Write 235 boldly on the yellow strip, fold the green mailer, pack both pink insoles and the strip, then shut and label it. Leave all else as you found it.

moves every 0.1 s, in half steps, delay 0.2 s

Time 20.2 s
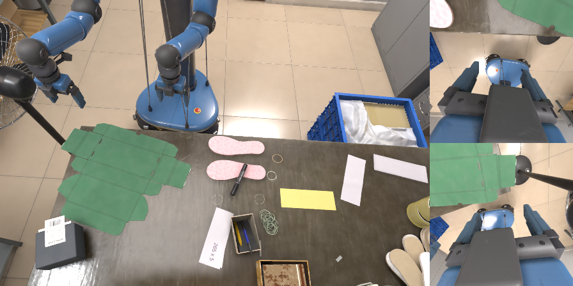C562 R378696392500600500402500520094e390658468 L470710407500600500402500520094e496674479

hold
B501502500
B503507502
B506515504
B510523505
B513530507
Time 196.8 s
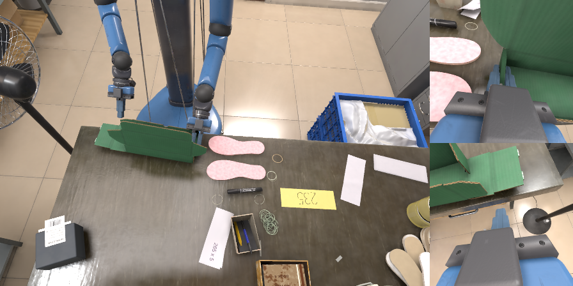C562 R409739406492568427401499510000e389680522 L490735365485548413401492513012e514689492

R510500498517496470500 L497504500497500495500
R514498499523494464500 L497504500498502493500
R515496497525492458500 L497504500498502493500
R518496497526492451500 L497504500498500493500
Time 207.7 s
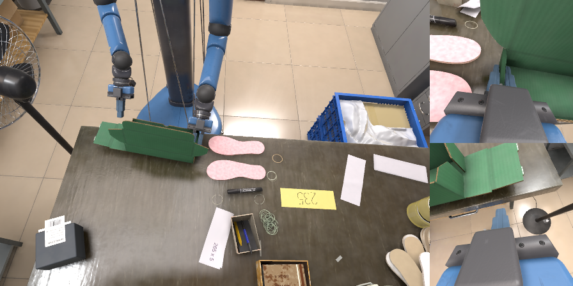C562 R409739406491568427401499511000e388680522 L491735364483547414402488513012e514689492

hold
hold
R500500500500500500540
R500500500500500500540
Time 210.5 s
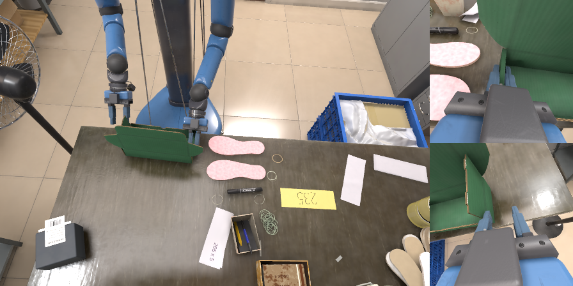C562 R415726389500568426401512511046e396686510 L489735365491547412401504512013e516689491

R511482493495500469500
R516492490495500469500
R519500490495500469500
R521504491496500468500
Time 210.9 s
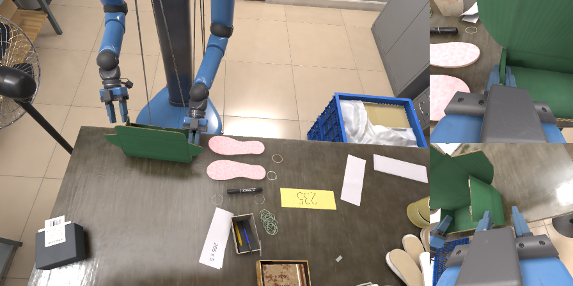C562 R416721388516563424407536510046e400685512 L488735365491548412401504512013e516689491

R521504491497500469500
R519504490496500473500
R516502490495500478500
R510502495499500486500
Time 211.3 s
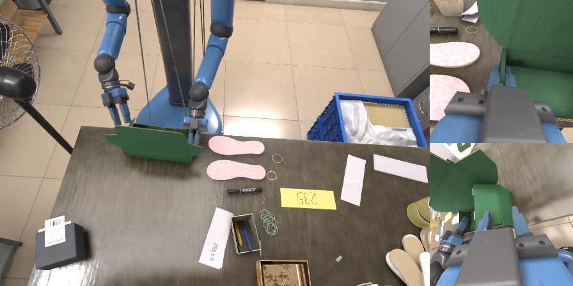C562 R420722386530555422418556509046e403685512 L488735365491548413401504512013e516689491

R504502498
hold
hold
R515510492500498500500
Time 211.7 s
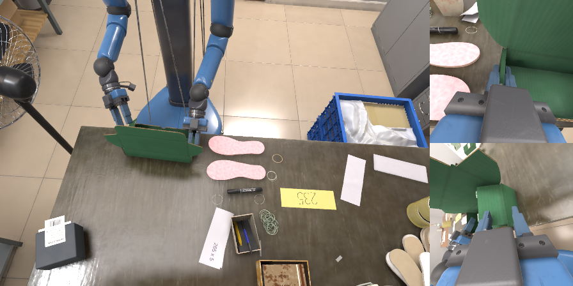C562 R422722386534552421423563508046e404686511 L488735365491548412401504512013e516689491

R528518482
R525518480501500508500
R517516483501500517500
R511512483500500521500
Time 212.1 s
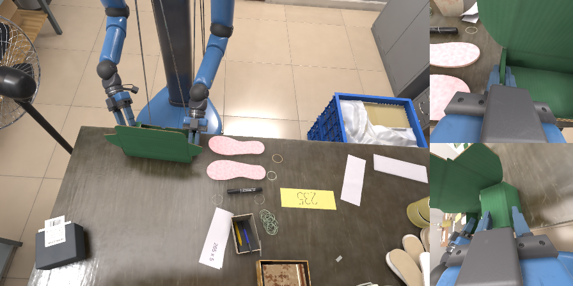C562 R426724383534552422423563508046e402686509 L489735365491548412401504512013e516689491

R510512482502500523500
R510512482502500523500
R508512481500500521500
R507510482500500521500
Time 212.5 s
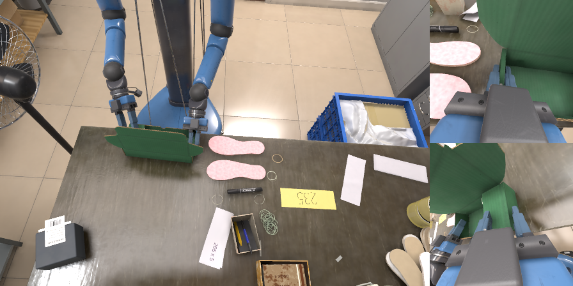C562 R427726381524558422413548509047e399687506 L489735365492548413401504511013e516689491

R506510484500500521500
R504508483500500521500
R503508481499500523500
R503508481499500523500
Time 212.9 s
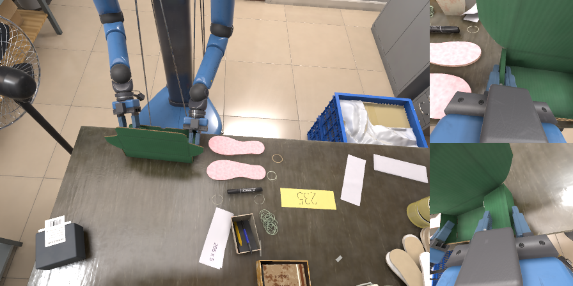C562 R427728378513561422406532510047e397689501 L489735365493548413401504511013e516689491

R501510483499500523500
R500510482499500523500
R500510482499500523500
R498512480499500523500
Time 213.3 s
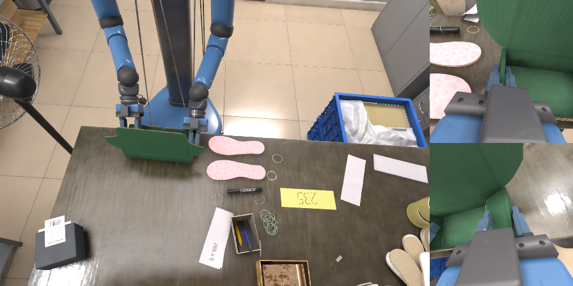C562 R428729375501562422402515510046e397690496 L489735365493548413401505511013e516689491

R498514477499500520500
R498520472501500511500
R497524469
R498516480500500500500
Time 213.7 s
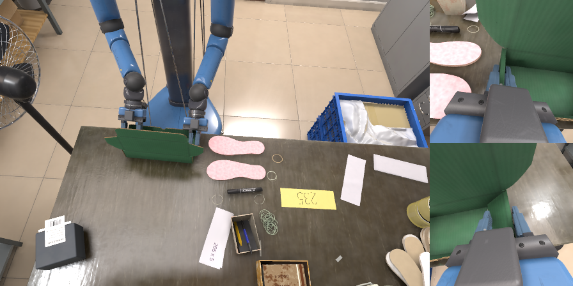C562 R427732371491561421401499510047e399690490 L489735365493548413401505511013e516690490

R499508492
R500504494
hold
hold
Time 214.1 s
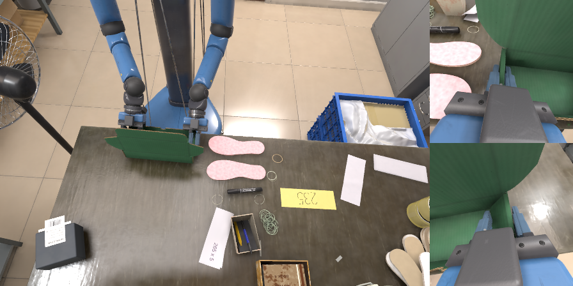C562 R427734368491561422401499510047e400691487 L489735365493548413401505510013e516689490

R497502497500500500490
R496502499500500500490
R490502499500502500490
R484502500
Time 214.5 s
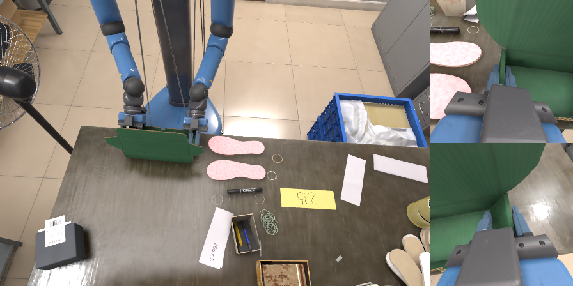C562 R427734368492561422400499510046e400691487 L489735365493548412401505511013e516689491

R483500501
R490500499499500502463
hold
R500500500500500500500 L500500500500500500500
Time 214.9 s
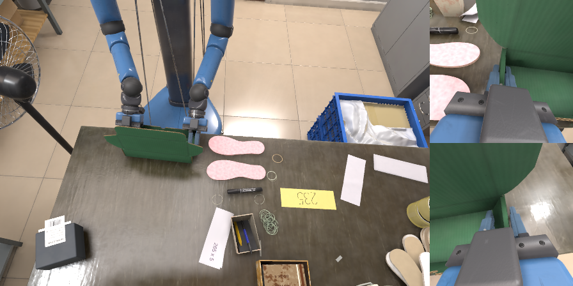C562 R424734368491561422401499510030e400691488 L488735365492547412401505512013e516689491

hold
hold
hold
hold
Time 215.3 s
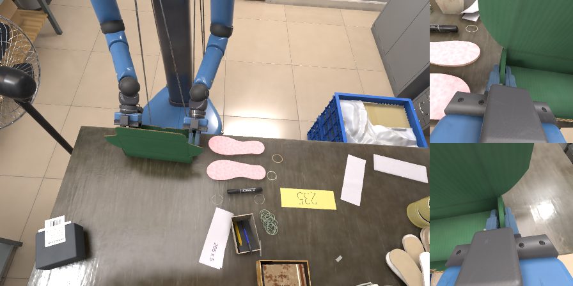C562 R423734368494561421400502509018e400691490 L489735365491549413401503511012e516689491

hold
hold
R505500494504506508500
R506500492504510511500
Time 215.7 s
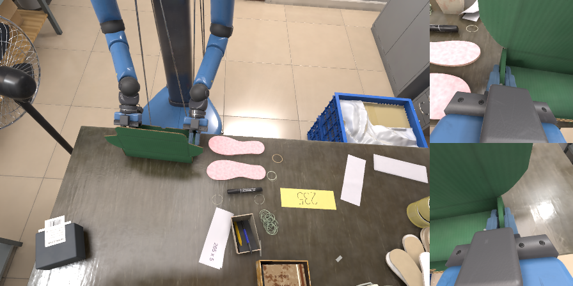C562 R423734368494561421400502509016e400691490 L489735365491549413401503511012e516689491

R504498493
R500496494
R497494497
R497494497
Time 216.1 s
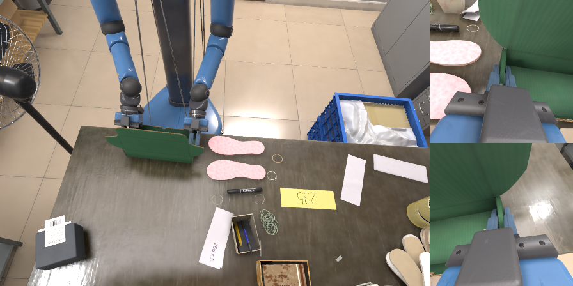C562 R423734368491561422401499511014e400691488 L489735364492549413401502511012e516689491

R498494496
R501492496
hold
hold
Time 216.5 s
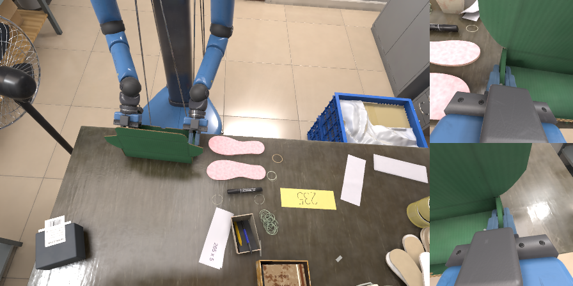C562 R422734368490561422401498511013e400691488 L489735364491549413401502511012e516690491

hold
R503508497
R503518497
R501524496
R501530496
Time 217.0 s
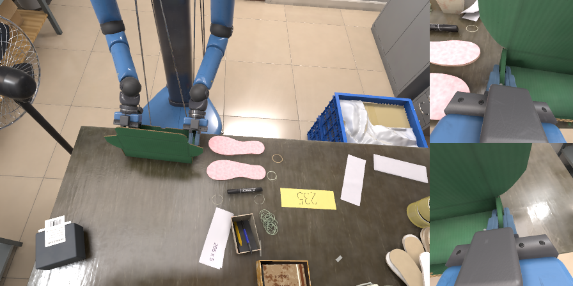C562 R422734368490561422401498511013e400691488 L489735364492549413401502511012e516689491

R498532496
hold
hold
R498532496500508503508
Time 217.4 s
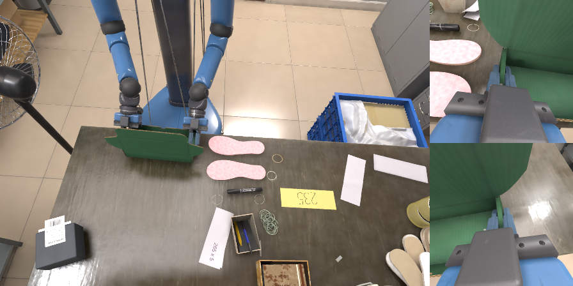C562 R423735368491562422401498510013e400691488 L489735365493550414401503510012e516689490

hold
hold
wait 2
R501524496499506502508
hold
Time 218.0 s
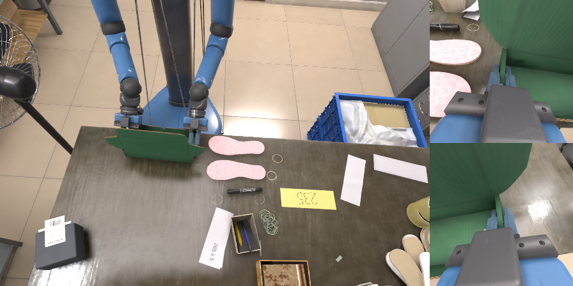C562 R423736368490563423401498511015e401691487 L489735365493550414401502510012e516690490

R500520494
hold
hold
L495498496495506496511
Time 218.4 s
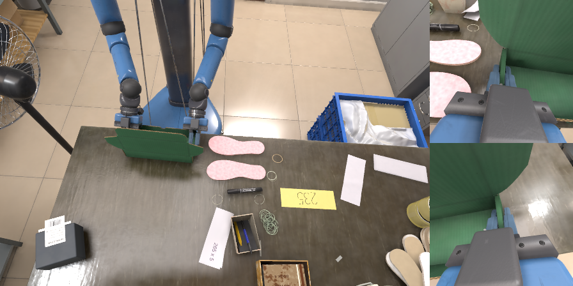C562 R423736368490564424401498511015e401691487 L489735365493549413401503510012e516690490

hold
R500518494495504503500
hold
hold
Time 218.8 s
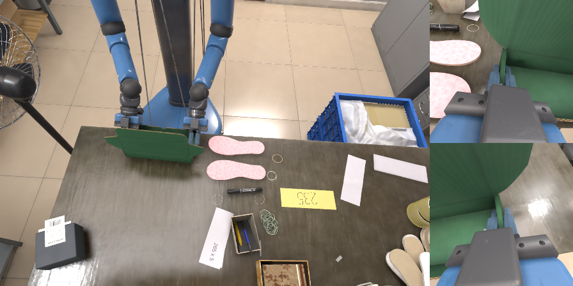C562 R423736368490564424401498511015e401691487 L489734365492549413401503511019e516690490

hold
hold
L501496496501500498500
L501488493504498498500
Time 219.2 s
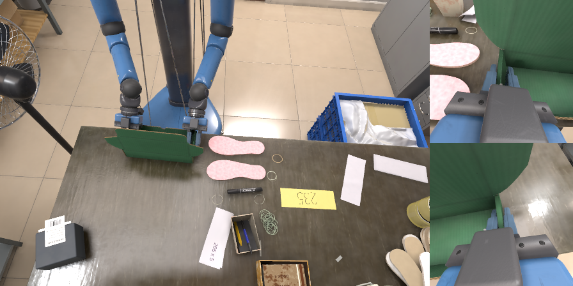C562 R423736368490564424401497511015e401691487 L488734365491548413401504512023e516689491

L500490487507498501500
L497500485512498502500
L499506483513498500500
L499506483513498500500
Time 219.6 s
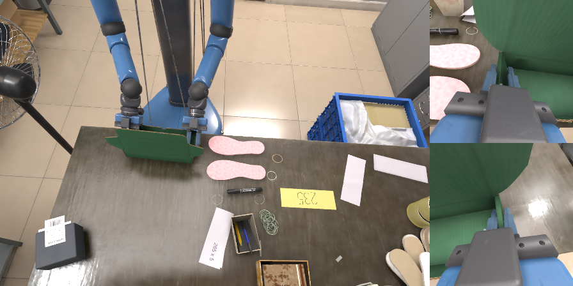C562 R423736368489564424401497512015e401691486 L488732364492552415401503511024e515690490

R498518496 L497506485513498500500
L498506487510500501500
L498504490506500500500
hold
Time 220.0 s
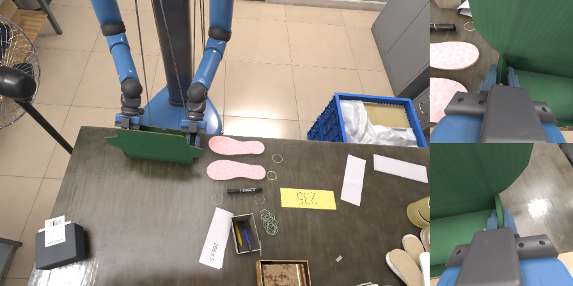C562 R423736368489564424401497513015e401691486 L488733361493559420401502510024e514690485

hold
hold
L498502496500500500490
L500504497500500500490
L501504496500500500490
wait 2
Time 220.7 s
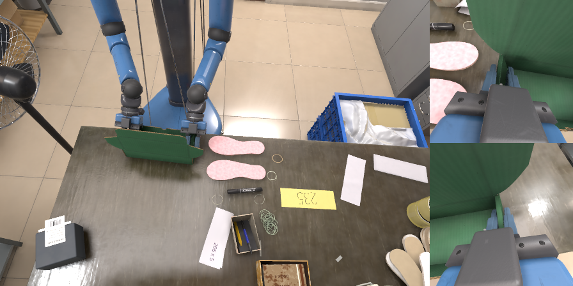C562 R423736368488564424401497513015e401691486 L488733361493560420401502511024e514691483

L495504496502498501483
hold
hold
hold
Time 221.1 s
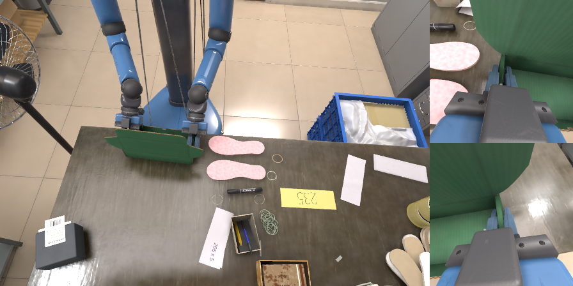C562 R423736368489564424401497512015e401691486 L489734360493560421401502511015e513691483

hold
hold
L494502498
hold
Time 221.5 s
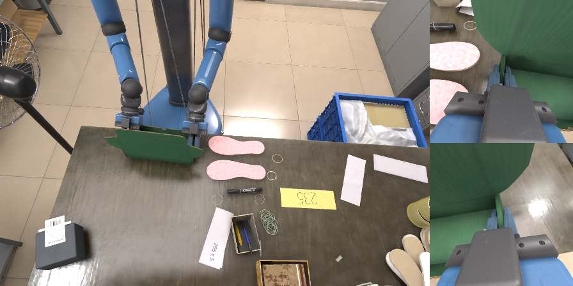C562 R423736368489564424401497512015e401691486 L489734360492561421401502511012e513691483

L494500498
L494498498
L494496498
L494496498
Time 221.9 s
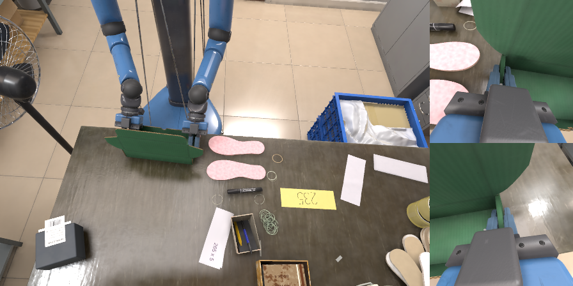C562 R423736368489564424401497512015e401691486 L489733360492561421401502511012e513691484

hold
hold
L494512498
L494522498
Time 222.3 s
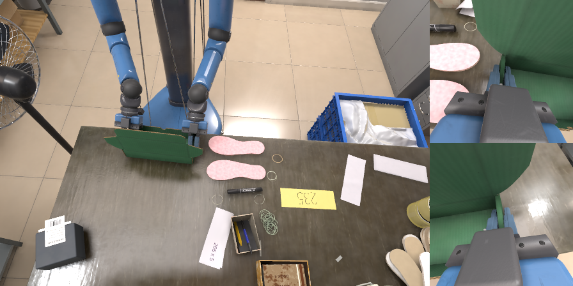C562 R423736368489564424401497512015e401691486 L489733360492561421401502511012e513691484

L494528498
L494536498
L494538498
hold
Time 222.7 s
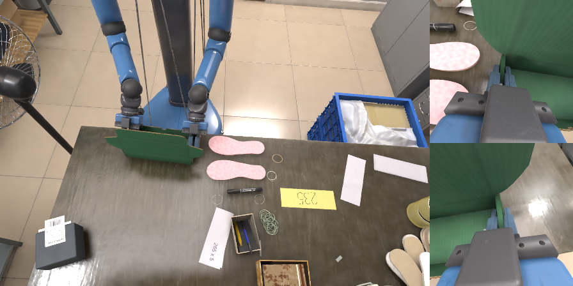C562 R423736368489564424401497512015e401691486 L489734360492560421401502512012e513691483

hold
hold
L494538498502496501508
hold
